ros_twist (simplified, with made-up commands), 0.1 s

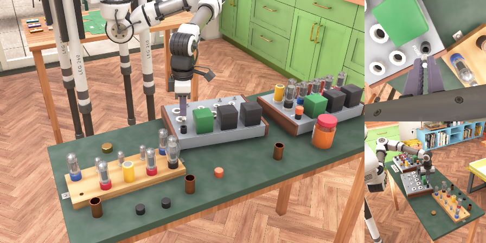R 661 24 139, 0 0 -100, 85 -52 0, 8. Base. Camera 1504 -473 729, -73 42 -54, 51 86 -1

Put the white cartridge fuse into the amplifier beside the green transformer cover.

twist: {linear: {x: 0.010, y: -0.002, z: -0.070}, angular: {x: 0.00, y: 0.00, z: 0.00}}
gripper: {position: 0.000}
cmd_vel: {linear: {x: 0.000, y: 0.000}, angular: {z: 0.00}}
